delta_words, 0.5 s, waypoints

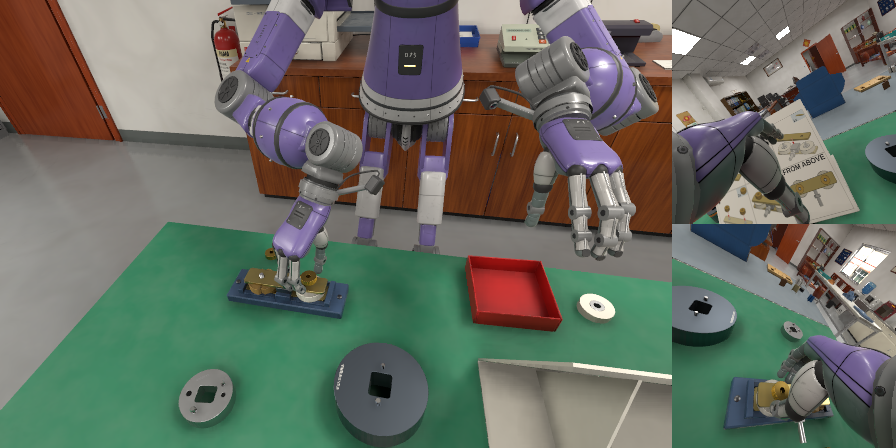R -71 469 416, 1 100 -1, -65 0 -76, 34, tips 15 22 125, 24 72 126, 7 71 126, -10 40 66. L 258 307 333, -8 90 -42, -2 42 91, 96, tips 15 12 123, 21 -106 124, 4 -106 125, -13 -107 122. Base. Camera 534, -3 65 76, 100 5 0

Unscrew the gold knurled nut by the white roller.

R right 1 down 1 away 2 cw 38 close 1t500500500i500500500r500501499 L right 0t500500500r500500500
